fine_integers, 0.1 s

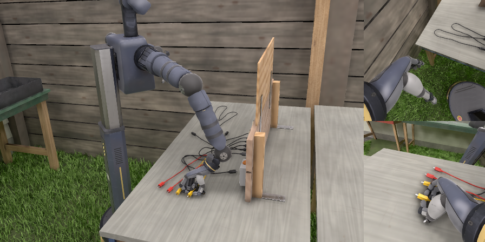R 37 -644 -4, -38 -33 -86, -64 77 -1, 5, tips 18 32 106, 18 61 107, 6 43 74, -10 40 66, -21 39 59. L 390 332 192, -27 -34 -90, -95 -8 31, 96, tips 15 12 123, 21 -106 124, 4 -106 125, -13 -107 122, -28 -104 102. Base. Camera -477 -1726 828, 38 84 -38, 90 -43 -5
3652,-64440,-370,8996,-24817,2590,521,1792,3216,10617,1805,6138,10722,640,4337,7391,-961,4006,6563,-2147,3937,5907,39004,33154,19180,20367,-17698,263,9600,1504,1200,12308,2110,-10567,12423,399,-10621,12530,-1255,-10690,12154,-2815,-10438,10222,0,0,0

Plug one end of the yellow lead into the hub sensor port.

3888,-64617,-771,9025,-24859,2666,361,1792,3316,10517,1805,5838,10622,638,4340,7403,-964,4002,6567,-2136,3936,5852,39052,33001,19236,20380,-17702,243,9600,1503,1197,12309,2112,-10564,12424,399,-10618,12530,-1256,-10691,12154,-2816,-10435,10223,17,2,1
